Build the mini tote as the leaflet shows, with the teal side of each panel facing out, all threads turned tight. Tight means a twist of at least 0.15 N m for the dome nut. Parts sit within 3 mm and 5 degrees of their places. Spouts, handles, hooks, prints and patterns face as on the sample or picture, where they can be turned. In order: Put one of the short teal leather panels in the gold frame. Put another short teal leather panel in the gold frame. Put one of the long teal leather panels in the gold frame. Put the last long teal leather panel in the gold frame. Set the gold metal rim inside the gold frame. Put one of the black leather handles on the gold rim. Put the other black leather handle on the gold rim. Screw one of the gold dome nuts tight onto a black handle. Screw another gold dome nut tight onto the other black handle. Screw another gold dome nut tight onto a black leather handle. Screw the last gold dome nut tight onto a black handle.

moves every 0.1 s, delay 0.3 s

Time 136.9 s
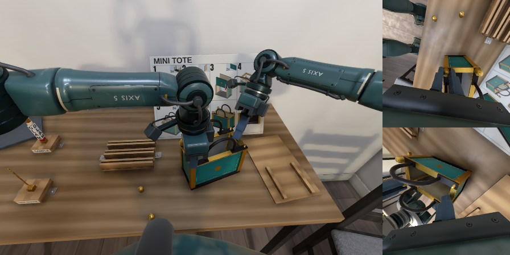C543 R533597343467585458551553567000e599542309 L501597321499600500495500600015e429534302 E491543

L501500500500556500500
L501500500500557500500
L501500500500557500500
L501500500500556500500
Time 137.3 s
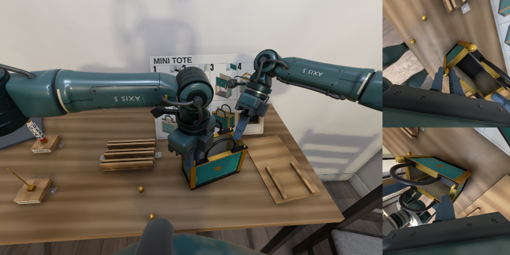C543 R534600342467584458551553567000e600546308 L502600320499600500570501571015e430538302 E491543

L500500500500556500500
L500500500500556500500
L500500500500555500500
L500500500500556501500
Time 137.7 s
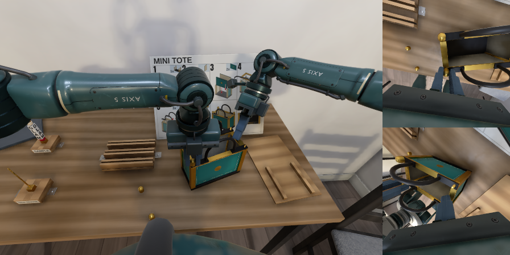C543 R534600342467584458551554567000e600546308 L502600320499600500599501484015e430539302 E491543

L500500500500556501500
L500500500500543500500
L499500500500521500500
hold
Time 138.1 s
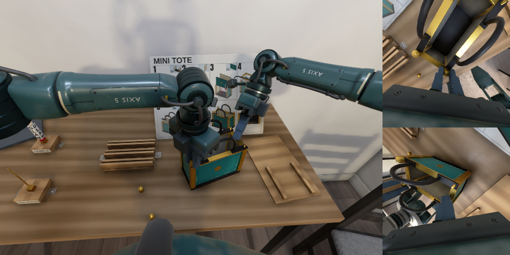C543 R534600342467584458551554567000e600546308 L502600320499600500563501422015e430539302 E491543

hold
L499500500500500501510
L499500500500500501507
L500500501500499500500
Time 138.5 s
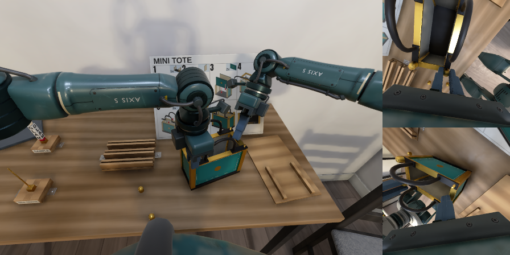C543 R534600342467584458551554567000e600546308 L502600320499600500538500407015e429540302 E491543

hold
L500501500500496500500
L500501500500478500500e501495500
L500500500500459500500
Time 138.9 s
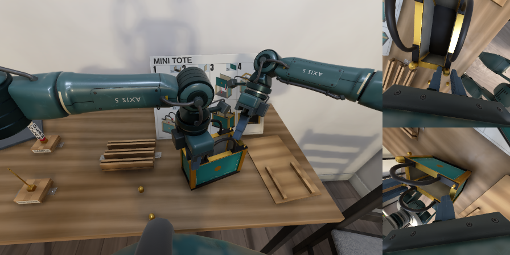C543 R533597343467585458551553567000e599542309 L502597321499600500538501408022e429536302 E491543

L500499501500450500500
L500500500500448500500
L500501500500448500500
L501500500500449500500
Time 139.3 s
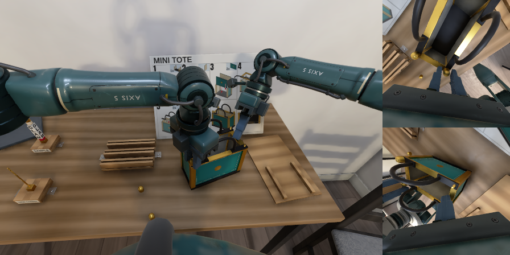C543 R533596343467584458551553567000e599542309 L502596321499600500572501431022e429534302 E491543

L501500500500449500500
L500500500500448500500
L500501500500448500500
L500500501501448500500
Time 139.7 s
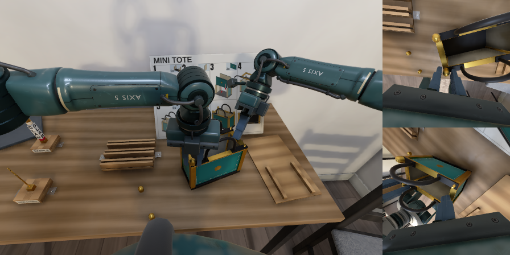C543 R533596343467585458551553567000e599542309 L502596321499600500600501502022e429534302 E491543

L500500501501448500500
L500500500500448500500
L500500500500448500500
L500500501500448500500
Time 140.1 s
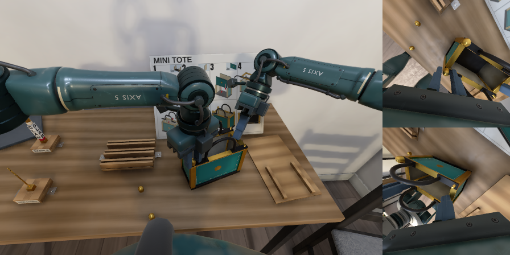C543 R533596343467585458551553567000e599542309 L502596321499600500570501571022e429534302 E491543

L500500500500447500500
L500500500500447500500
L500500500500448500500
L500501501500448500500
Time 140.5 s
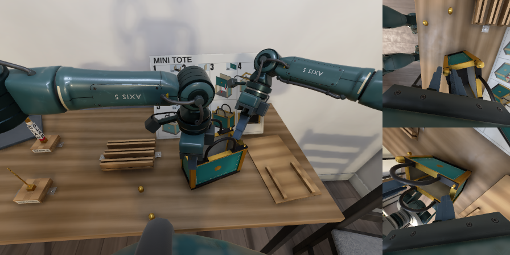C543 R533596343467585458551553567000e599542309 L502596321499600500500500600022e429533302 E491543

L500501501501448500500
L500500500501448500500
L500500500500447500500
L501500500500448500500
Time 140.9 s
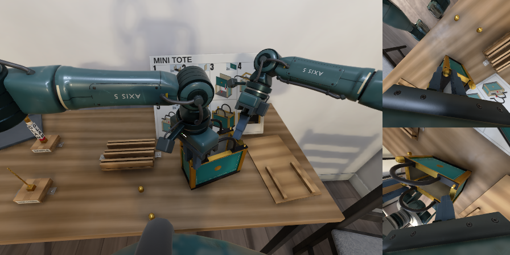C543 R533596343467585458551553567000e599542309 L502596321499600500429500571022e429533302 E491543

L501500500500448500500e501495500
L500500500500448500500
L500500500500448500500
L500501500500447500500
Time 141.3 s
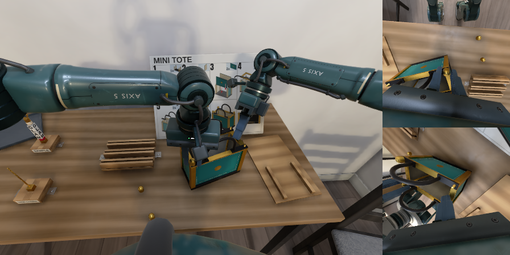C543 R533596343467584458551553567000e599542309 L502596320499600500400499491022e429532302 E491543

L500500501500447500500
L500500501500448500500
L500500500500448500500
L500500500500451500500
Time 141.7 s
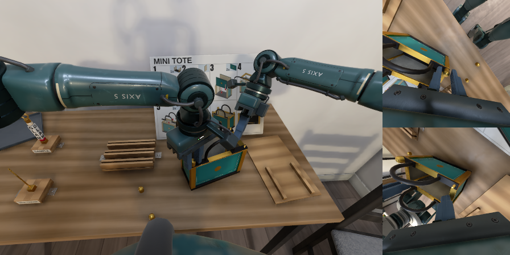C543 R533597343467584458551553567000e599543309 L502597320499600500429499430022e430531302 E491543

L500500500500469500500
hold
hold
hold
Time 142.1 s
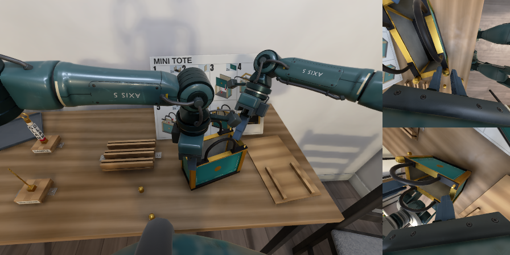C543 R533597343467585458551553567000e599543309 L502597321499600500493500400022e430530302 E491543

L500501501500500500478
hold
hold
L500500500
L500500500500513500500
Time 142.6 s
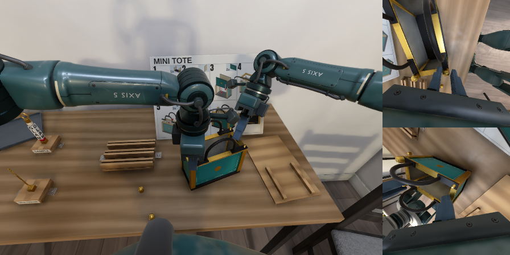C543 R533597343467585458551553567000e599543309 L502597321499600500497500400018e430530302 E491543

L500500500500535500500
L500500500500550500500
L500500500500554500500
L500500500500556500500
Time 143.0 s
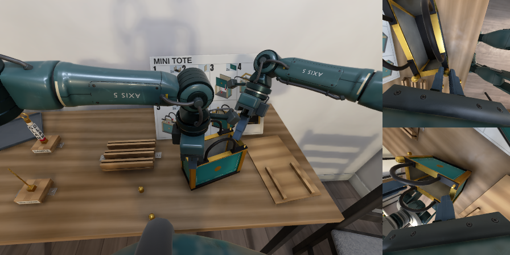C543 R533597343467584458551553567000e599543309 L502597321499600500490500401014e430530302 E491543

L500500501500557500500
L500500501500556500500
L500500501500556500500
L501500501500556500500
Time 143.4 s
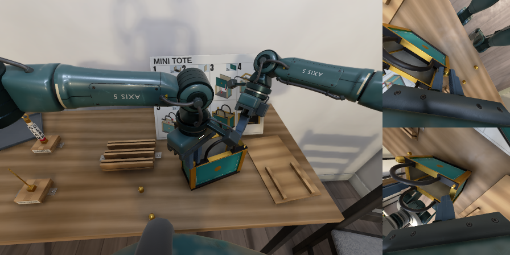C543 R533597343467584458551553567000e599543309 L502597320499600500422500437014e429532302 E491543

L501500501500556500500
L501500501500555500500
L501500501500556500500
L501500501500556500500
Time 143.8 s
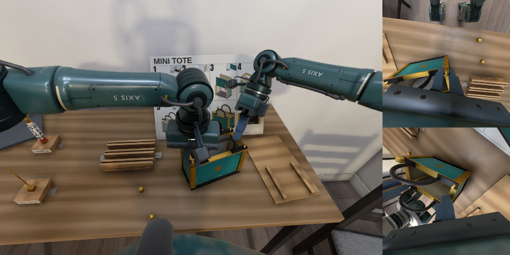C543 R533597343467585458551553567000e599543309 L502597320499600500401499516014e429533302 E491543

L501500500500556500500
L501500500500556500500
L501500500500556500500
L501500500500556500500
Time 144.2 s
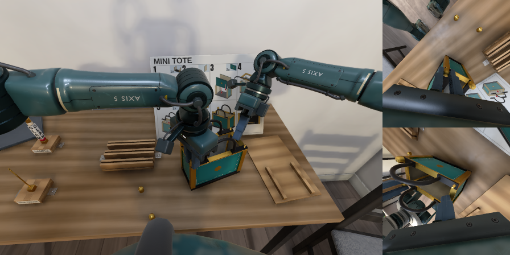C543 R533597343467585458551553567000e599543309 L501597321499600500445500584014e429534302 E491543

L501500500500556500500
L501500500500556500500
L501500500500556500500
L501500500500556500500
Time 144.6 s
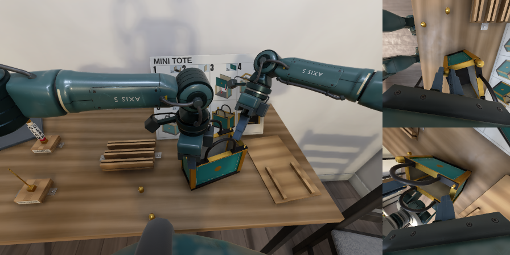C543 R534600342467585458551553567000e600546308 L502600320499600500526500597014e430538302 E491543

L500500500500555500500
L500500500500555500500
L500500500500556500500
L500500500500556500500
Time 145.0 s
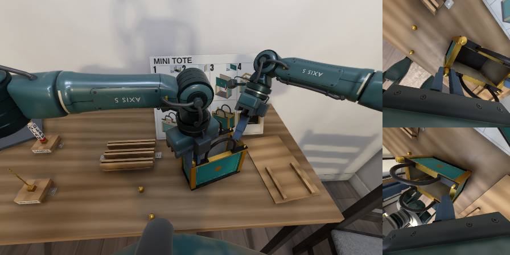C543 R534600342467584458551553567000e600546308 L502600320499600500589501546014e430539302 E491543

L500500500500555500500
L500500500500556500500
L500500500500557500500
L500500500500543500500
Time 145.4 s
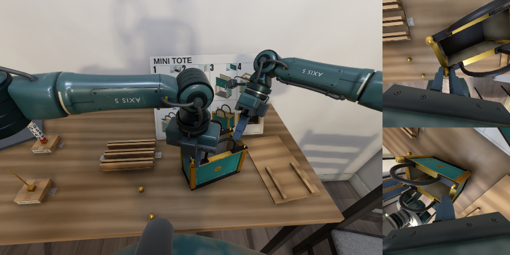C543 R534600342467584458551554567000e600546308 L502600320499600500594501465014e430539302 E491543

L500500501500522500500
hold
hold
hold
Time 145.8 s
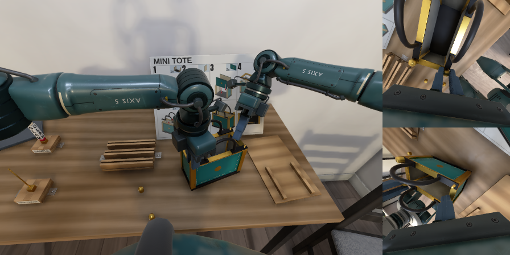C543 R533597342467584458551554567000e599543309 L502597320499600500544500410014e429537302 E491543

L500500501500499500510
L500500501500499500507
hold
hold
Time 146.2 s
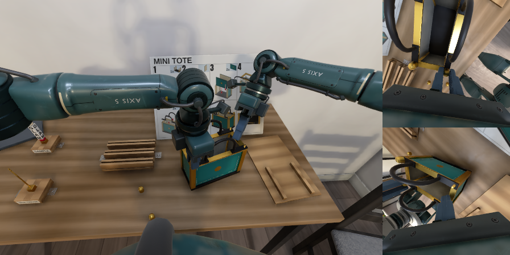C543 R533597343467585458551553567000e599543309 L502597320499600500539500408014e429537302 E491543

L500500500500489500500
L500500500500467500500e501495500
L500501500500452500500
L500500500500448500500
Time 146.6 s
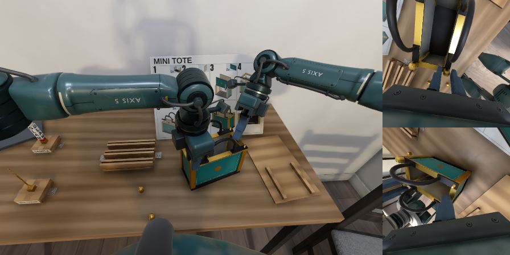C543 R533597343467585458551553567000e599543309 L502597321499600500541500409021e429537302 E491543

L500500500500447500500
L500500500500447500500
L500501500500446500500
L500501500500447500500
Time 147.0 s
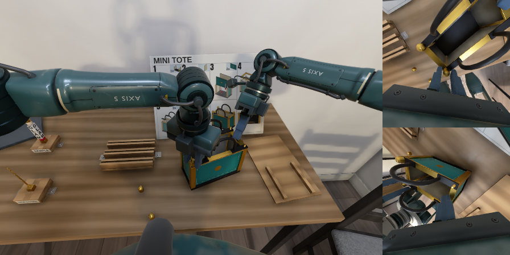C543 R533596343467584458551553567000e599542309 L502596321499600500590501456021e429535302 E491543

L500500500500446500500
L500500500500447500500
L500500500500447500500
L500500501500447500500
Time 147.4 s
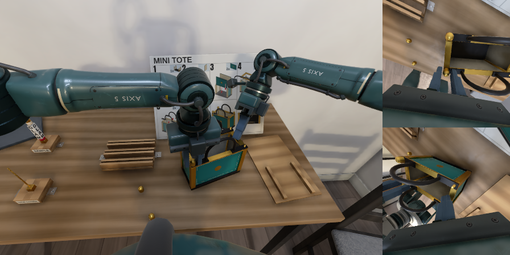C543 R533596343467585458551553567000e599542309 L502597320499600500594501534021e429534302 E491543

L500500501500447500500
L501500500500447500500
L501500500500446500500
L500500501501447500500
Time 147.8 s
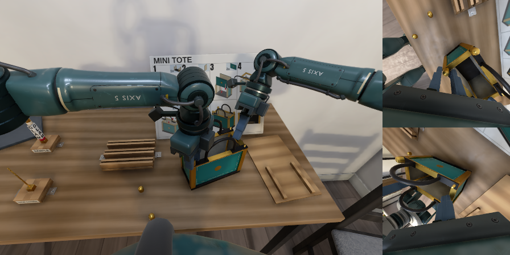C543 R533596343467585458551553567000e599542309 L502596321499600500542501591021e429534302 E491543

L499501501501447500500
L500500500500446500500
L500500500500446500500
L500500500500447500500e501495500
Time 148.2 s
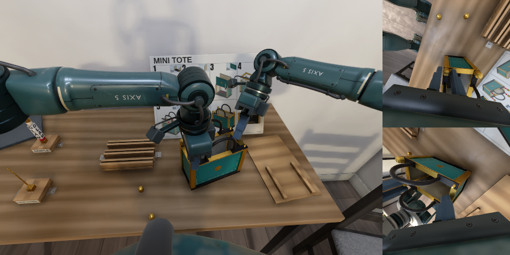C543 R533596343467584458551553567000e599542309 L502596321499600500465499594021e429534302 E491543

L500500500500447500500
L501500500500447500500
L501501500500447500500
L500501501500447500500
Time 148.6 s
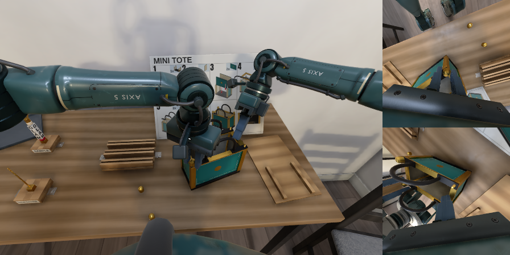C543 R533597343467584458551553567000e599542309 L502597321499600500408499540021e429533302 E491543

L500500501500447500500
L500500500500446500500
L500500500500458500500
L500500500500480500500
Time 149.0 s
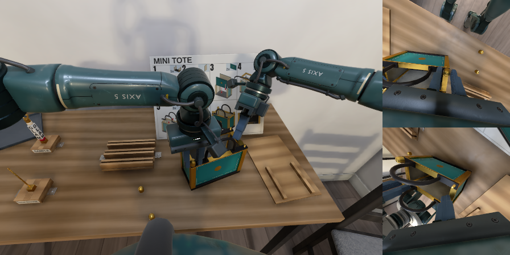C543 R533597343467584458551553567000e599542309 L502597321499600500407499463021e429532302 E491543

hold
hold
L500500501500500500479
hold
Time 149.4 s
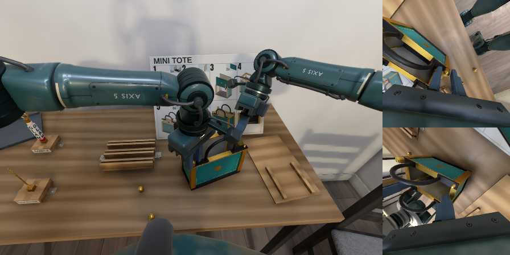C543 R533597343467585458551553567000e599542309 L502597320499600500436499423021e429531302 E491543

hold
hold
L500500501500504500500
L500500501500522500500
L500500501500541500500
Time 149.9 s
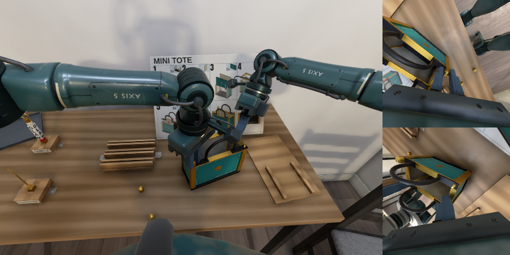C543 R533597343467585458551553567000e599542309 L502597320499600500436499423015e429531302 E491543

L501500501500549500500
L501500500500551500500
L501500500500552500500
L501500500500552500500
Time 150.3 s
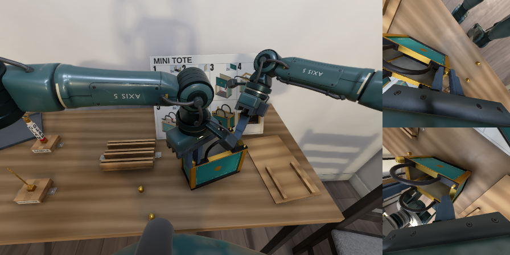C543 R533597343467585458551553567000e599542309 L502597320499600500415499447015e429532302 E491543

L501500500500551500500
L501500500500552500500
L501500501500552500500
L501500501500551500500
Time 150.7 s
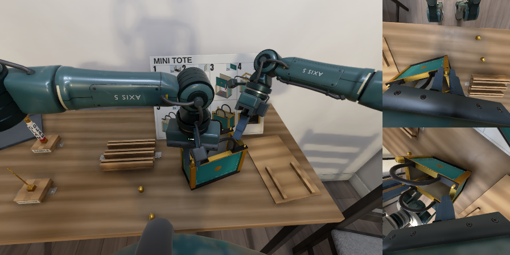C543 R533597343467585458551553567000e599542309 L502597320499600500402499521015e429533302 E491543

L501500500500552500500
L500500499499553500500
L500500500499553500500
L500501500500553500500
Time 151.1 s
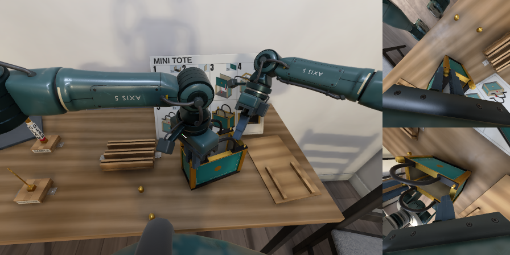C543 R533597343467585458551553567000e599542309 L502597321499600500443499582015e429534302 E491543

L500501500500553500500
L500501500499553500500
L500501500499552500500
L500501500500550500500
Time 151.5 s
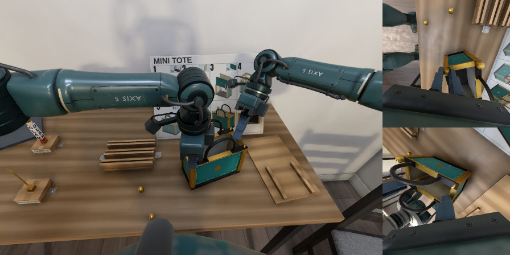C543 R533597343467585458551553567000e599542309 L502597321499600500517500599015e429535302 E491543

L500501500500544500500
L500500501500534500500
L500500501500524500500
L500500501500516500500
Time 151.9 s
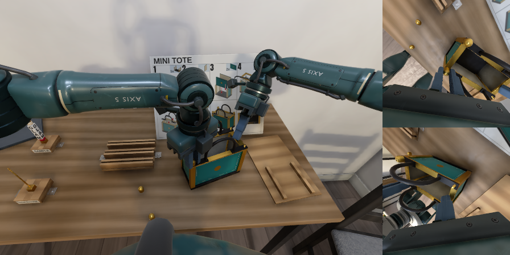C543 R533597343467585458551553567000e599542309 L502597320499600500580501560015e429535302 E491543

L501500501500509500500
hold
hold
L501500501500500500511
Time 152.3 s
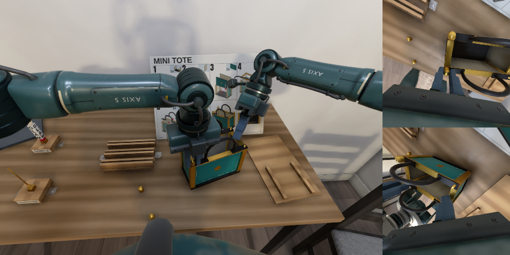C543 R533597343467585458551553567000e599542309 L502597320499600500597501526014e429536302 E491543

hold
hold
hold
hold
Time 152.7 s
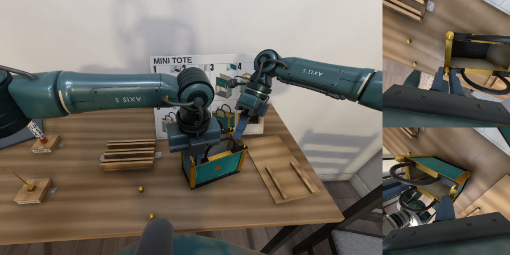C543 R533597343467585458551553567000e599542309 L502597321499600500597501523019e429536302 E491543

hold
R500492500 L500490500e498491499
R500480500e500490501 L498480500
R498463499501499500500 L487474500
R494455497503497500534 L473474501
R482457494506491502500 L460482503
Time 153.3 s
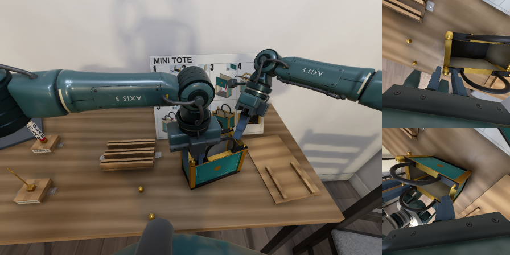C543 R534599342467584458552553567000e600545308 L502598320499600500597501523025e430537302 E491543

R469466490510485503500 L453490503500500500500
R459480486513479503500 L450494503
R453492484515476503500 L449495503
R451499483515475502500e470491514 L449495503500500500500
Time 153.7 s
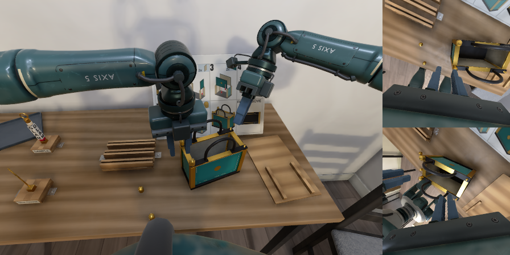C543 R530582341469586460547551573012e599538309 L492588321499600500597501523025e420532299 E491543

R452501483514474501500 L449494503
R452501483513473501500 L449494502
R452500484513473501500 L450495502
R452500484513474500500 L450495503
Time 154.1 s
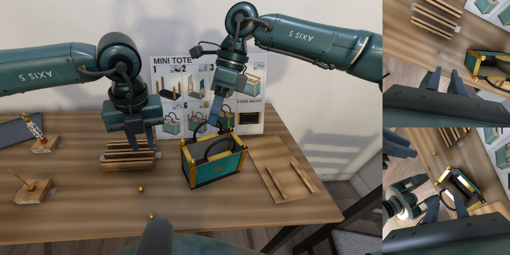C543 R511577334477593470516534593034e589534314 L470586322499600500597501523025e402532290 E491543

R452501483512473498500 L450494503
R452502483511473497500 L449494503e477498472
R453504484510472497500 L450494503
R457513486509472497500 L452495503
